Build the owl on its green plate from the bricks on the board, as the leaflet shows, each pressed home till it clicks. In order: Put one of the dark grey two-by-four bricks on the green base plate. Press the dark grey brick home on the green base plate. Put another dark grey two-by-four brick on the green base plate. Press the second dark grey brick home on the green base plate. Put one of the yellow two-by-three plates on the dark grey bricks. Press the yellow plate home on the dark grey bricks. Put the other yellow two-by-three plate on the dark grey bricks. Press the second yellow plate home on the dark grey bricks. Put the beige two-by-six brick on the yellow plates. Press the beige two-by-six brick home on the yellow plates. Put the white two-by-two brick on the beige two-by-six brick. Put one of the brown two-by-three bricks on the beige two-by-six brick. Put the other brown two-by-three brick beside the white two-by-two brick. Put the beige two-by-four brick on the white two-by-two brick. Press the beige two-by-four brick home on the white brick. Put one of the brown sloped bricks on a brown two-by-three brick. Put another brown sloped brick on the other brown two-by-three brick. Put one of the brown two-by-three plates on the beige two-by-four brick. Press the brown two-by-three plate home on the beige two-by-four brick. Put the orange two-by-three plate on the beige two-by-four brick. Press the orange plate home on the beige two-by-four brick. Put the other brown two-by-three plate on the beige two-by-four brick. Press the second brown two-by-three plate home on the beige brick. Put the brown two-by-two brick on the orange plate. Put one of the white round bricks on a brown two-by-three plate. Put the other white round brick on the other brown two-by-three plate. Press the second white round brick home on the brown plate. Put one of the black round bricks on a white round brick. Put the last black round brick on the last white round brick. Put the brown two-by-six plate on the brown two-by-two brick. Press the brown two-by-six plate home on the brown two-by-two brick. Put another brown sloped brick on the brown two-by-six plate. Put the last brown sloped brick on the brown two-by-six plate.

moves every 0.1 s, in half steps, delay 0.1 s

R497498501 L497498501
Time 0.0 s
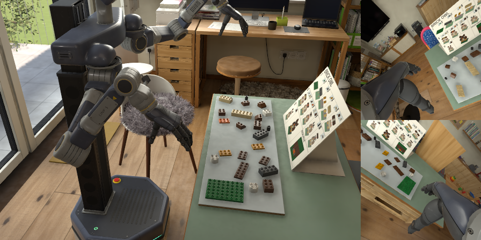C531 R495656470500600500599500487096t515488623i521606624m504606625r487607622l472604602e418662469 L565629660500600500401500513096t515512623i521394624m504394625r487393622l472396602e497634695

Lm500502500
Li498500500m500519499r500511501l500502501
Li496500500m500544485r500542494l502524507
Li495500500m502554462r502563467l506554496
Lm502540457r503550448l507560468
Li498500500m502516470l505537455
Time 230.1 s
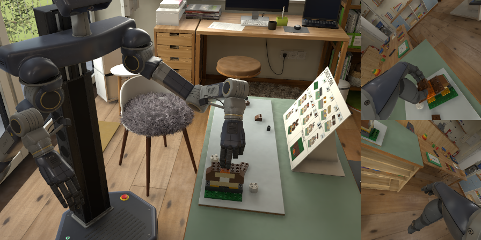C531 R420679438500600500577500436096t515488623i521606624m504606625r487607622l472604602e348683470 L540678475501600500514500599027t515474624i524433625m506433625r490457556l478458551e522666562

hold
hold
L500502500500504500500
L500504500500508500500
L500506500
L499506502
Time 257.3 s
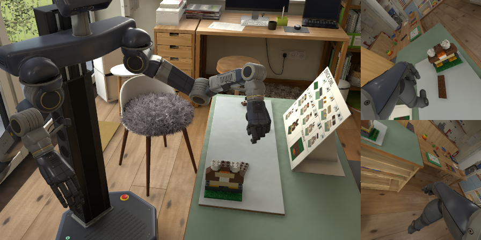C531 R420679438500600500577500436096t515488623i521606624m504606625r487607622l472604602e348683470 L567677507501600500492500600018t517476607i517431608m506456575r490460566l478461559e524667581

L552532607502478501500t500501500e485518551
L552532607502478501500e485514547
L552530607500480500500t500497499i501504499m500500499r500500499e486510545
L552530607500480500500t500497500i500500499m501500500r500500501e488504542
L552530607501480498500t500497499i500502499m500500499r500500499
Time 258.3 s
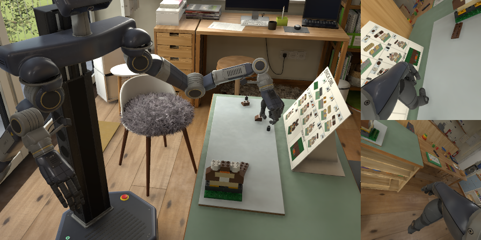C531 R420679438500600500577500436096t515488623i521606624m504606625r487607622l472604602e348683470 L597695566499600499456500590014t517474606i517432607m506456575r490460566l478461559e518670604

L509518521
L502508508
hold
L498498499500498500500
hold
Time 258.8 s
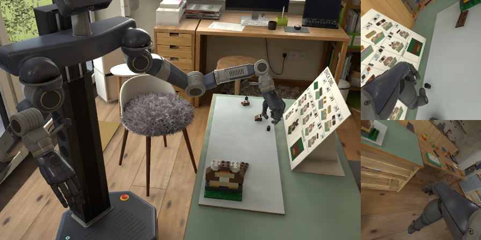C531 R420679438500600500577500436096t515488623i521606624m504606625r487607622l472604602e348683470 L600700572500600500453500588014t517474606i517432607m506456575r490460566l478461559e518670605

hold
hold
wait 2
L496498500
hold
hold
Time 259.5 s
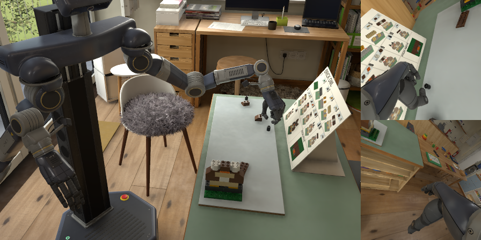C531 R420679438500600500577500436096t515488623i521606624m504606625r487607622l472604602e348683470 L600700572500600500453500588014t517474606i517432607m506456575r490460566l478461559e518670605

L498498499
hold
L500502500
L503516502
L505532503
L503534502
L501528503
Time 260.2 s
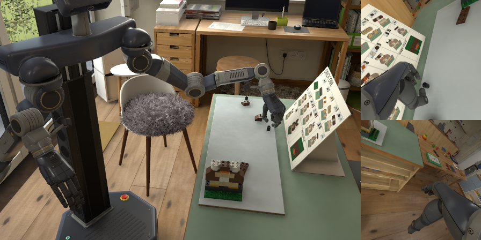C531 R420679438500600500577500436096t515488623i521606624m504606625r487607622l472604602e348683470 L601705572500600500453500588014t517474606i517432607m506456575r490460566l478461559e517671604

L499514502
hold
hold
Lt501496500i501504500
Lt501495500
Li500505500
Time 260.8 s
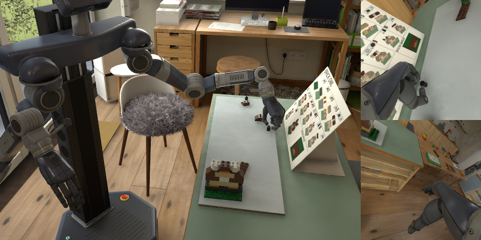C531 R420679438500600500577500436096t515488623i521606624m504606625r487607622l472604602e348683470 L601707572500600500453500588012t517472606i518434607m506456575r490460566l478461559e517672604

Li500505500
Lt500499500i500505500
Lt500498500i501505500
Lt500497500i501505500
Lt500497500i501505500
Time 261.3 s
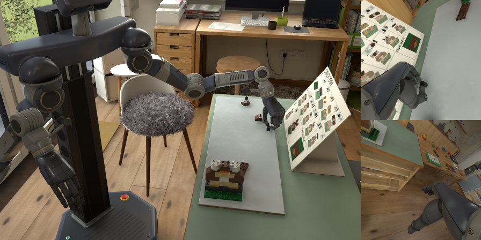C531 R420679438500600500577500436096t515488623i521606624m504606625r487607622l472604602e348683470 L601707572500600500453500588004t518468606i518441608m506457575r490460566l478461559e517672604

Lt500501499i500501499m500500499
Lt500498498i500503498m500500498r500500498
L497498501t500497498m500500497r500500497l501500497
L498480499t501495498i501504498m500500497r500500497
L494462494t500495498i501506498m500500497r500500497
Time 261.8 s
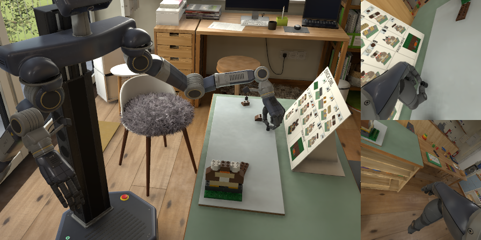C531 R420679438500600500577500436096t515488623i521606624m504606625r487607622l472604602e348683470 L601707572500600500453500588003t518467606i518442608m506456572r490460564l479461558e517672604

L480452475500494500500t500494497i501506497m500500497r500500497l500500498e495502509
L464450454500486500500m500500497r500500497l500500498
L446454433500482500500
L437460416500478500500m500500497r500499497l501499498
L432466409500474500500
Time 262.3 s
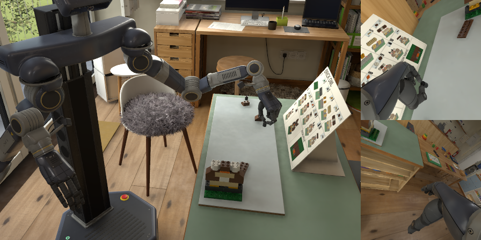C531 R420679438500600500577500436096t515488623i521606624m504606625r487607622l472604602e348683470 L592694560501600500443500582002t517467607i518442608m506456568r490460560l479460554e514675604

L431468411500472500500m500500497r500499497l500499498
L429470410499470502500
L429470410499470502500m500499497r500499498l500499498
L431470411500468500500e508502461
L431470411500468500500
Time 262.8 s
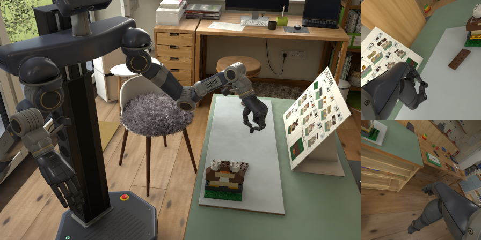C531 R420679438500600500577500436096t515488623i521606624m504606625r487607622l472604602e348683470 L573686535500600500423500563003t517467607i518442608m506456563r490459557l479459551e510683595

L433470412499468502500r499498499
L432470409499468502500
L432470409500470500500
L431472411500470500500
L431476411500472500500e515466412
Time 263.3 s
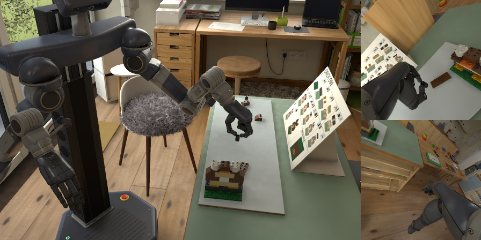C531 R420679438500600500577500436096t515488623i521606624m504606625r487607622l472604602e348683470 L554678509500600500407500537003t517467607i518442608m506455563r490457556l478458551e515680578

L431478411500474500500e509462411
L434486417500478500500
L441494426500482500500
L459506447499488502500
L477512471499494502500
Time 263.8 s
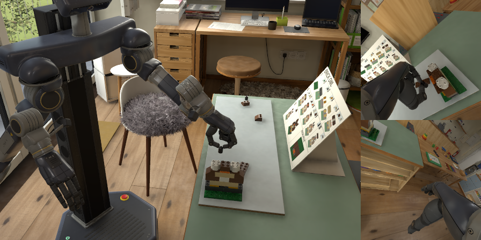C531 R420679437500600500577500436096t515488623i521606624m504606625r487607622l472604602e348683470 L536675486501600501401500517003t517467607i518442608m506455563r490457556l478458551e515671554

L491510491
L497504501
hold
hold
L499498502
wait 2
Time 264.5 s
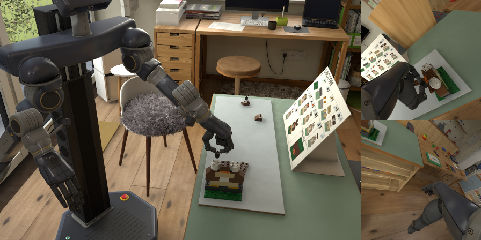C531 R420679437500600500577500436096t515488623i521606624m504606625r487607622l472604602e348683470 L534677484500600500401500515003t517467607i518442608m506455563r490457556l478458551e513671551

hold
hold
hold
L502500505
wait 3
L505500503499500497500
L510504503
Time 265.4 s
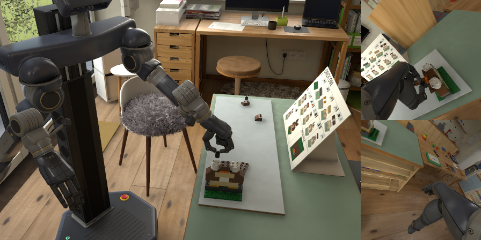C531 R420679437500600500577500436096t515488623i521606624m504606625r487607622l472604602e348683470 L535677484500600500401500515003t517467607i518442608m506455563r490457556l478458551e513671551

L507510504
L503514504
L501516503
L499516502
L500512500
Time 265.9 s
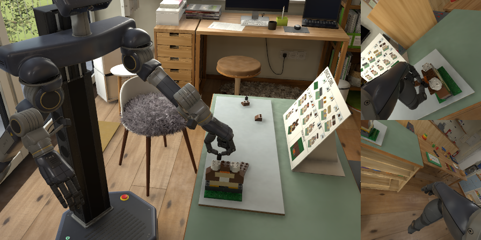C531 R420679437500600500577500436096t515488623i521606624m504606625r487607622l472604602e348683470 L536680484501600500401501515003t517467607i518442608m506455563r490457556l478458551e513673553

L500508500
L499506502t501495498i502507496
L499504502
L499502502
L499504502
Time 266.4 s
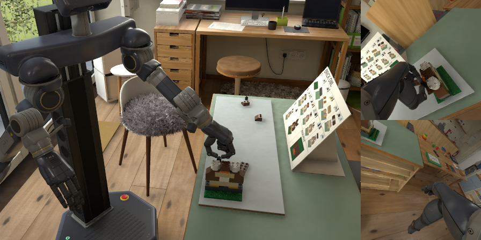C531 R420679438500600500577500436096t515488623i521606624m504606625r487607622l472604602e348683470 L536682484501600500401501515003t518467607i519442608m506455563r490457556l478458551e512674553

hold
hold
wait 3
L497504501
L496504500
L497506501
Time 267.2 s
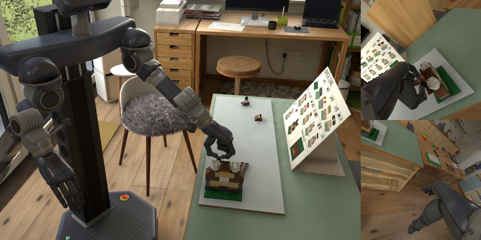C531 R420679438500600500577500436096t515488623i521606624m504606625r487607622l472604602e348683470 L536682484501600500401501515003t518467607i519442608m506455563r490457556l478458551e512675553

L497508501
hold
L498502503
hold
hold
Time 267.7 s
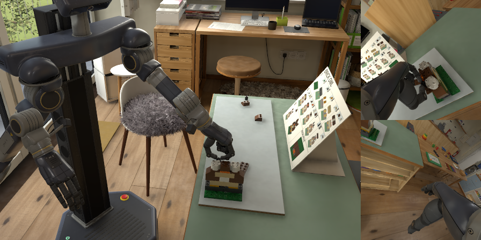C531 R420679437500600500577500436096t515488623i521606624m504606625r487607622l472604602e348683470 L536683484501600500401501515003t518467607i520442608m506455563r490457556l478458551e511675553

hold
L499496502
L500494504
hold
hold
L501498503
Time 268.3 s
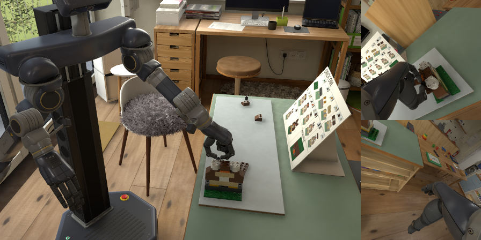C531 R420679437500600500577500436096t515488623i521606624m504606625r487607622l472604602e348683470 L536683484501600500401501515003t518467607i520443608m506455563r490457556l478458551e512675553

L501500503
hold
hold
L499500502
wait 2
L499502502t502494496i500506497
L499506502
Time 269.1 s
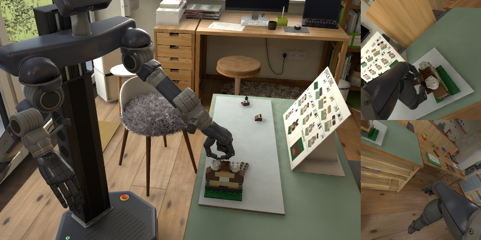C531 R420679438500600500577500436096t515488623i521606624m504606625r487607622l472604602e348683470 L536683484501600500401501515003t518467607i520443608m506455563r490457556l478458551e511675553

L500510504
L501512503
hold
hold
L499506502e503496502
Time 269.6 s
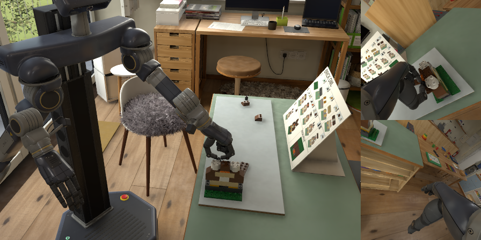C531 R420679438500600500577500436096t515488623i521606624m504606625r487607622l472604602e348683470 L536684484501600500401501515003t519467606i518442608m506455563r490457556l478458551e511676554

L499504502
hold
L499504502
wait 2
L499502502t500497499i501503499
Lt499500500i500501500
L499500502t500502500i500498500
L499496502t500503500i499497500
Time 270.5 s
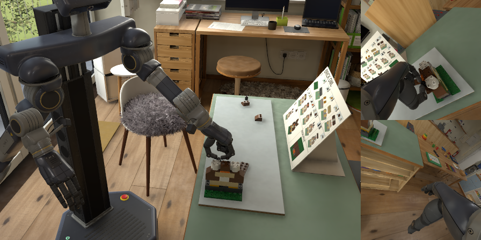C531 R420679437500600500577500436096t515488623i521606624m504606625r487607622l472604602e348683470 L536683484501600500401501515003t519467606i518442608m506455563r490457556l478458551e512675554

L499480502t500505501i499495500
L501464507t499506500i499492500m500501504r500502504l500501503
L508458530t499504500m500502507r500501504
L517460555500498500500m500501508r500502507l501502506e548464545
L527480586m500500506l501501504e556468584
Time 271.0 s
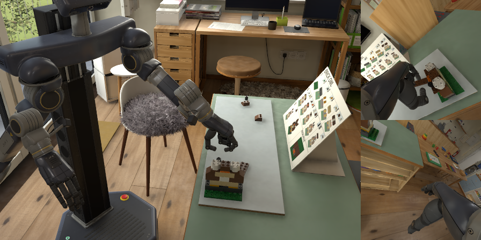C531 R420679437500600500577500436096t515488623i521606624m504606625r487607622l472604602e348683470 L537676488501600500401501515014t518474607i517433608m506457568r490458559l478459554e514672554

L534500611m500499504r500500503l500500503e531500604
L535510618501498503500r500500502l500500502e504524603
L535514618m500500502r500500502e490532600
L536516616500498500500e477534597
L534516615r500500501l500500501e468534594
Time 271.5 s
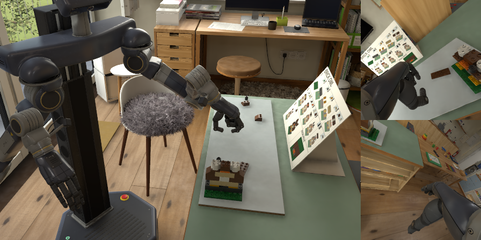C531 R420679438500600500577500436096t515488623i521606624m504606625r487607622l472604602e348683470 L547677518501600500401501513015t518474607i517433608m506457574r490459565l478461559e520673580

L534516615500498500500e459530589
L536518616
L536518616502498501500
L536516616
L534516615500498500500e444518558
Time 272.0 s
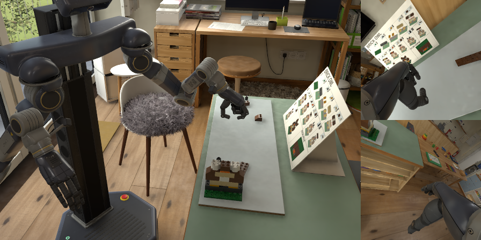C531 R420679438500600500577500436096t515488623i521606624m504606625r487607622l472604602e348683470 L557682550500600500401500512014t518474607i517433608m506457574r490459565l478461559e507682604

L534516615500496500500e447514550
L534516615e450512541
L535518614500498500500e455508535
L537516615e463504530
L536516616501498498500e471500527
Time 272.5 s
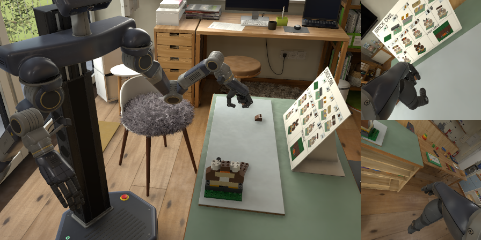C531 R420679438500600500577500436096t515488623i521606624m504606625r487607622l472604602e348683470 L567687582500600500400500510014t518474607i517433608m506457574r490459565l478461559e493686618

L534516615501496498500e477494528
L534516615
L534516615500498500500
L534516615500498500500
L534516615
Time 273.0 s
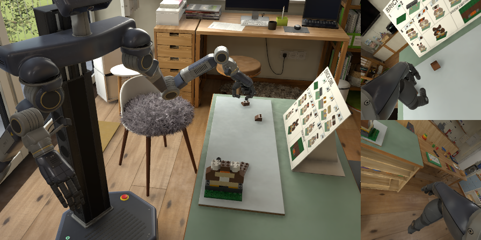C531 R420679438500600500577500436096t515488623i521606624m504606625r487607622l472604602e348683470 L577692614500600500400500508014t518474607i517433608m506457574r490459565l478461559e488684625

L533516613501498498500e505470528
L530516606e509468528
L527518595501498498500e514472519
L518520563e510482510
L510520531
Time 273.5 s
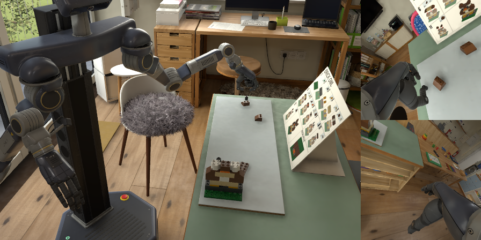C531 R420679438500600500577500436096t515488623i521606624m504606625r487607622l472604602e348683470 L585697643500600500400500506014t518474607i517433608m506457574r490459565l478461559e490676632

L502512513
L499502502
hold
L498500499
hold
hold
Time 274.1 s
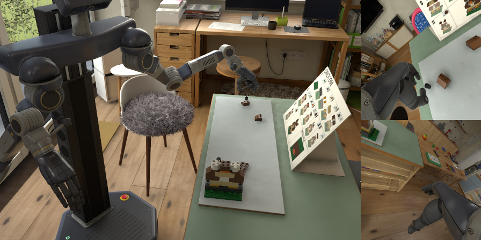C531 R420679438500600500577500436096t515488623i521606624m504606625r487607622l472604602e348683470 L586700646500600500400500506014t518474607i517433608m506457574r490459565l478461559e491675632

hold
hold
hold
L497496498
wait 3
L500518504
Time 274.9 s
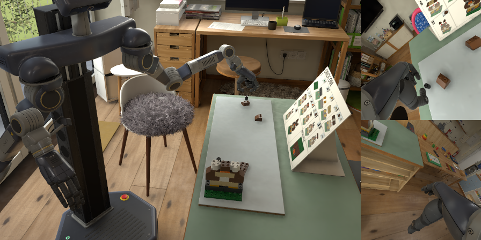C531 R420679438500600500577500436096t515488623i521606624m504606625r487607622l472604602e348683470 L586699645500600500400500506014t518474607i517433608m506457574r490459565l478461559e490675632

L502534505
L501536503
L499528502
L497514501
hold
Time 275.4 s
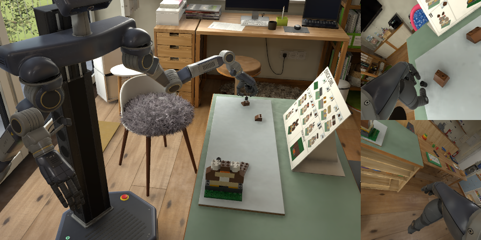C531 R420679438500600500577500436096t515488623i521606624m504606625r487607622l472604602e348683470 L587707646500600500400500506014t518474607i517433608m506457574r490459565l478461559e490678630

L498498499
hold
Lt500496500i501504500
Lt500495500i501505500
Li501505500
Lt500497500i500505500
Li500505500
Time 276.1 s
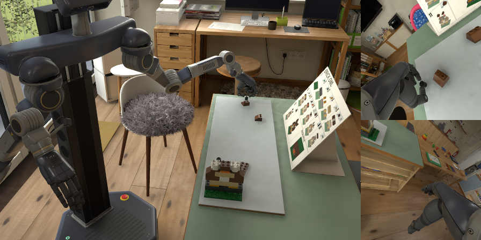C531 R420679438500600500577500436096t515488623i521606624m504606625r487607622l472604602e348683470 L587707646500600500400500506008t518470607i518437608m506457574r490459565l478461559e490678630

Lt500498500i500505500
Lt500497500i501505500
Lt500500499i500501499
L497500501t500499498i500503498m500500499
Lt501497498i501504497m500500497r500500497l501500498
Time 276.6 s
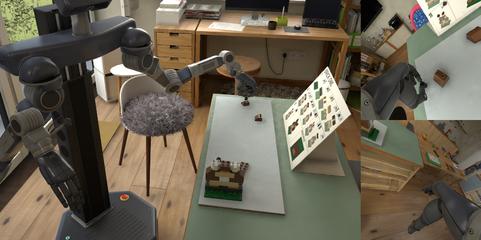C531 R420679438500600500577500436096t515488623i521606624m504606625r487607622l472604602e348683470 L587707646500600500400500506003t517468607i518442609m506457574r490459565l478461559e490678630

L497496501
L498480499t500496498i501505498m500500497r500500497l501500497
L497462494t500495498m500500497r500500497
L491452467500500500500t500495497i501506497m500500497l501500498
L483454440m500500497r500500497l500499498
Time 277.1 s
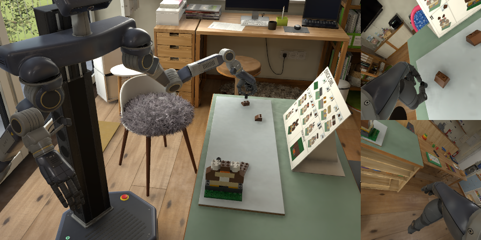C531 R420679438500600500577500436096t515488623i521606624m504606625r487607622l472604602e348683470 L587703646500600500400500506003t518467607i519442608m507457570r490459562l479460556e490677631

L476464411e491516491
L473470393500502500500m500500497r500499497l500500498
L470476387m500500497l500499498
L471480385499502502500
L471482385499502502500m500499498r500499498l500499498
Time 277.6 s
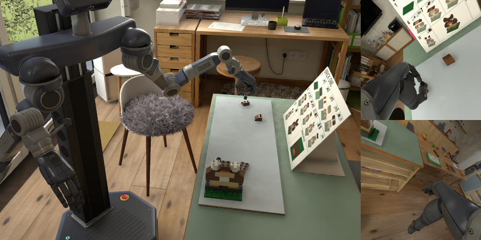C531 R420679438500600500577500436096t515488623i521606624m504606625r487607622l472604602e348683470 L580694621501600501400501507003t518467607i519442608m507456565r490459558l478460553e488682627

L471482385e510510478
L470480387500502500500e515504481
L470480387499504502500e524504477
L470482387e532500472
L470482387500502500500e537496470
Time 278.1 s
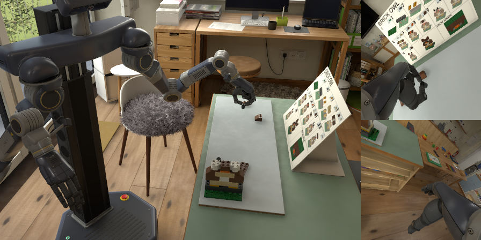C531 R420679438500600500577500436096t515488623i521606624m504606625r487607622l472604602e348683470 L573689589500600500400500509003t518467607i519442608m507456564r490458556l478459551e492685620

L470480387500502500500e544492467
L471480385e551486462
L472480386500504500500
L471482388
L470480387
